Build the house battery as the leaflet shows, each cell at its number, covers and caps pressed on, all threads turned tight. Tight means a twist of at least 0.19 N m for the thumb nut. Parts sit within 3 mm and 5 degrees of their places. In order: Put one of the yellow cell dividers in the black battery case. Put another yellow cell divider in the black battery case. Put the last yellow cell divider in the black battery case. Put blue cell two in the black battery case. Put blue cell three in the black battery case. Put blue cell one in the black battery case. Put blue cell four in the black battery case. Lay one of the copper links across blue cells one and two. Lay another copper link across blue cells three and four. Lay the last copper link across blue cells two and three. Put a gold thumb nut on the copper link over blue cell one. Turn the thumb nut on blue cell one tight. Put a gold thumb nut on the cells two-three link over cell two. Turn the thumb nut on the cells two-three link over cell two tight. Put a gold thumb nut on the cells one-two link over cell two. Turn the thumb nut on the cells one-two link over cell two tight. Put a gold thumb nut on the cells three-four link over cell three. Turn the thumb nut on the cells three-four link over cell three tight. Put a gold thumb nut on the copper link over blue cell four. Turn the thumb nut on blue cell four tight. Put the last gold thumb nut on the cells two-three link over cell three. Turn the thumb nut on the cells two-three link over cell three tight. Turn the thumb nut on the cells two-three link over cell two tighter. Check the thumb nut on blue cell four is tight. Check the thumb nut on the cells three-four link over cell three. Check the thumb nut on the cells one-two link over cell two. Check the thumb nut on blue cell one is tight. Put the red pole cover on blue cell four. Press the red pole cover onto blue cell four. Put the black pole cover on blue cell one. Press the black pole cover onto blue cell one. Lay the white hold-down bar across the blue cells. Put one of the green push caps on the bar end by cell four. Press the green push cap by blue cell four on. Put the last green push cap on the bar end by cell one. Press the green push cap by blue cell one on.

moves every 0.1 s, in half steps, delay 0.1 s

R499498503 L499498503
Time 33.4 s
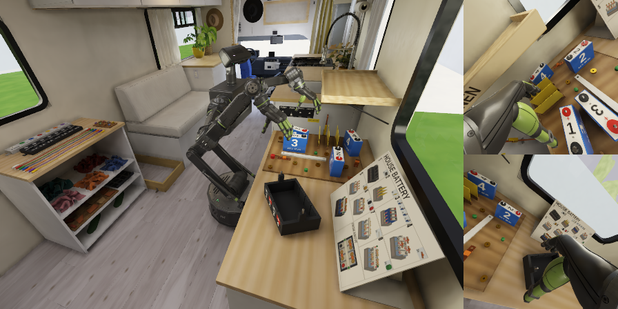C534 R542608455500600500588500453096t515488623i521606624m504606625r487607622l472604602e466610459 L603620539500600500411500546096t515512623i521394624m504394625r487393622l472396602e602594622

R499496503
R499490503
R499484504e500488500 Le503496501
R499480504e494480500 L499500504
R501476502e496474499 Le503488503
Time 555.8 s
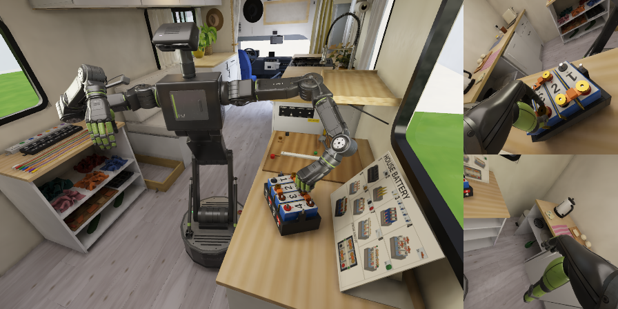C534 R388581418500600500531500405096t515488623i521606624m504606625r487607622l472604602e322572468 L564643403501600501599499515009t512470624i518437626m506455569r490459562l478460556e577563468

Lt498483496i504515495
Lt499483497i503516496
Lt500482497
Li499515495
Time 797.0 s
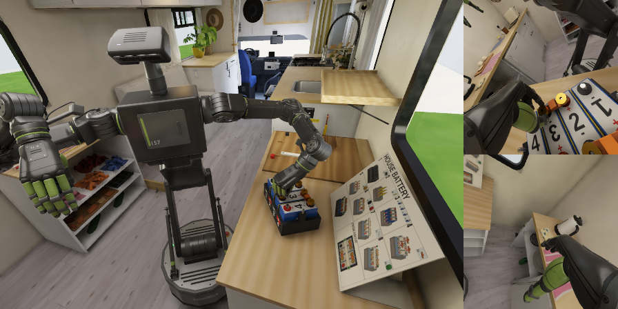C534 R394581347500600500554500416096t515488623i521606624m504606625r487607622l472604602e317572379 L541644399500600499599500517008t514469624i517436625m507456570r490458561l478460555e559589473

Lt502492497i501509497
Lt501500499i500501499
Lt501505500i500496500
hold
hold
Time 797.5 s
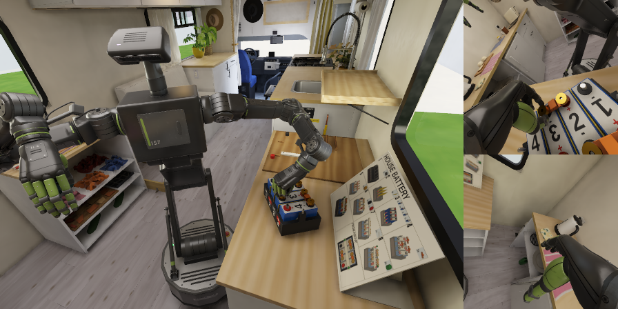C534 R394581347500600500554500416096t515488623i521606624m504606625r487607622l472604602e317572379 L541644399500600499599500517012t514472624i517433625m507456570r490458561l478460555e559589473

Lt501502500
Li499499500
Lt499500500i499500500
Lt500500501m500500502r500500502l500500502
Li499500500m499501504l501502503
Lm499500502
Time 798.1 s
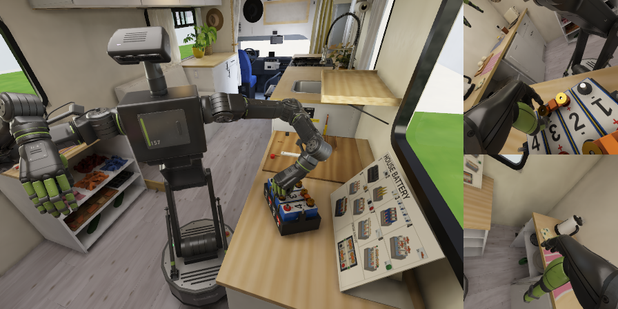C534 R394581347500600500554500416096t515488623i521606624m504606625r487607622l472604602e317572379 L541644399500600499599500517016t515474624i516432625m507456572r490458562l478460557e559589473

Lt500495500i499504500m499500503r500502504l500501503
Lt500494500m500500502
Li500505500
Lt500495500
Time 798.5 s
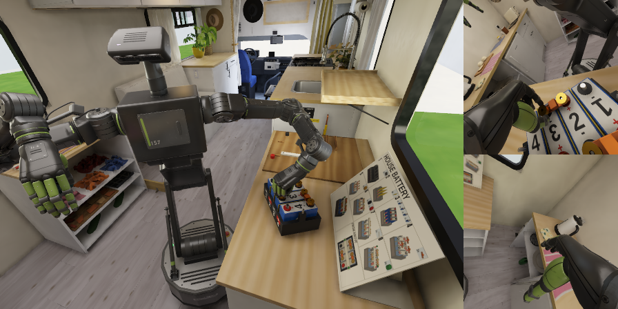C534 R394581347500600500554500416096t515488623i521606624m504606625r487607622l472604602e317572379 L541644399500600499599500517010t515470625i515434626m506457574r490460566l478461560e559589473

Lt501496499i501505499m500500499r500500499l501500499
Lt501490497i502510497m500500497r500500497l501500497
Lt501486495i502515495
Lm500500497r500500497l501500497
Lt501486496i502515496m500500497r500500497l501500497
Lm500500497
Lm500500497r500500497l500500498
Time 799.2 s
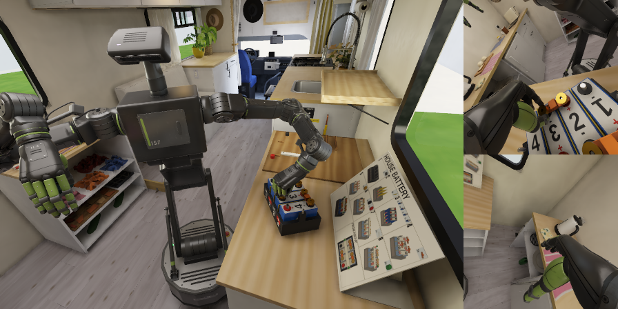C534 R394581347500600500554500416096t515488623i521606624m504606625r487607622l472604602e317572379 L541644399500600499599500517008t515469624i515436625m506456570r491460562l480461556e559589473

Lm500500497r499500497l500500498
hold
Lm500500497r500499498l500499498
hold
Lm500500497r500499498
